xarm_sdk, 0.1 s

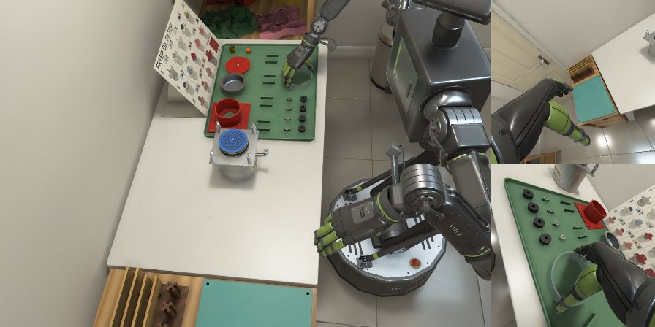R 331 -428 782, -1 0 -100, 87 49 0, 96, tips 15 -17 121, 22 109 123, 4 106 125, -13 103 122, -28 101 104. L 346 477 1218, 0 0 -100, -100 0 0, 96, tips 15 12 123, 21 -106 124, 4 -106 125, -13 -107 122, -28 -104 102. Base. Camera 501 878 2087, 4 -57 -82, -99 6 -9
right.set_servo_cartesian([330.8, -427.9, 782.1, -179.7, -0.4, 119.4])
right.set_gripper_position(850)
right.move_thumb(15.0, -17.5, 121.1)
right.move_index(21.7, 109.0, 123.0)
right.move_middle(3.8, 106.4, 125.0)
right.move_ring(-13.0, 102.8, 121.5)
right.move_little(-28.3, 100.8, 104.2)
left.set_servo_cartesian([346.3, 477.4, 1217.9, 180.0, -0.1, -90.0])
left.set_gripper_position(850)
left.move_thumb(15.0, 12.0, 123.1)
left.move_index(21.1, -105.6, 124.2)
left.move_middle(4.0, -106.2, 125.3)
left.move_ring(-12.6, -106.9, 121.5)
left.move_little(-28.2, -104.4, 102.2)
base.move(0.0, 0.0, 0.0)

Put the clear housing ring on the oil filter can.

right.set_servo_cartesian([331.0, -427.8, 788.4, -179.7, -0.3, 119.4])
right.set_gripper_position(843)
right.move_thumb(14.7, -5.5, 125.0)
right.move_index(21.4, 102.9, 125.5)
right.move_middle(3.8, 105.0, 125.1)
right.move_ring(-12.7, 101.1, 121.2)
left.set_servo_cartesian([346.4, 477.1, 1218.0, 179.9, -0.1, -90.0])
base.move(0.1, -0.2, 0.0)
